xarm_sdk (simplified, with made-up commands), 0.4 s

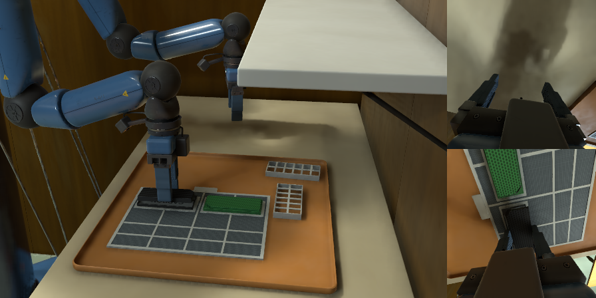R 378 -351 40, 2 -8 -100, -21 -98 7, 43. L 549 55 58, 0 0 -100, 0 -100 0, 94. Base. Camera 428 -1269 546, 6 91 -42, 100 -7 0
right.set_servo_cartesian([377.5, -350.8, 39.6, 175.7, -1.8, -11.9])
right.set_gripper_position(389)
left.set_servo_cartesian([549.4, 55.0, 58.4, -180.0, 0.0, 0.0])
left.set_gripper_position(850)
base.move(0.0, 0.0, 0.0)

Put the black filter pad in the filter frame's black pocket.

right.set_servo_cartesian([378.5, -347.0, 37.7, 175.7, -1.8, -11.9])
right.set_gripper_position(356)
left.set_servo_cartesian([549.6, 54.9, 58.6, -180.0, 0.0, 0.0])
base.move(0.1, 0.1, 0.0)
